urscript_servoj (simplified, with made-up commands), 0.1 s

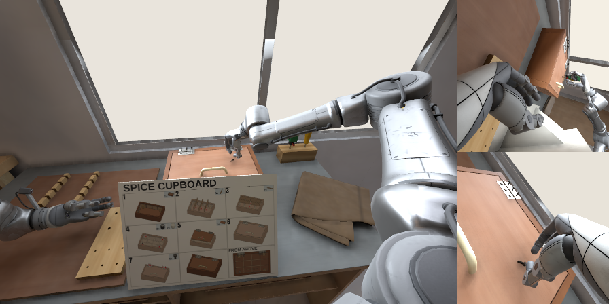R joints 86 76 -104 109 58 -36 61, 696 -337 136, 0 0 -100, 98 19 0, 6, tips 17 35 122, 18 67 124, 7 46 80, -11 43 71. L joints 39 37 -18 71 124 -84 61, 647 158 136, -46 -82 32, -47 54 70, 24, tips 15 -30 134, 26 -70 135, 6 -70 136, -11 -44 71. Torso joints 682. Base. Head -26 35. Camera 135 -39 598, 73 -36 -58, -44 -90 0
right: servoj([1.5082, 1.3346, -1.8119, 1.9009, 1.0071, -0.6253, 1.0666])
right: rq_move(240)
right: set_thumb([0.017, 0.035, 0.122])
right: set_index([0.018, 0.067, 0.124])
right: set_middle([0.007, 0.046, 0.080])
right: set_ring([-0.011, 0.043, 0.071])
left: servoj([0.6773, 0.6498, -0.3081, 1.2379, 2.1638, -1.4602, 1.0733])
left: rq_move(195)
left: set_thumb([0.015, -0.030, 0.134])
left: set_index([0.026, -0.070, 0.135])
left: set_middle([0.006, -0.070, 0.136])
left: set_ring([-0.011, -0.044, 0.071])
set_torso([0.682])
set_base([0.000, 0.000, 0.0000])
set_head([-0.4544, 0.6102])

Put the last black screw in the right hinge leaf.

right: servoj([1.5001, 1.3317, -1.8119, 1.8976, 0.9981, -0.6216, 1.0701])
right: set_middle([0.007, 0.047, 0.079])
right: set_ring([-0.011, 0.044, 0.070])
left: rq_move(196)
set_base([0.000, 0.000, -0.0006])
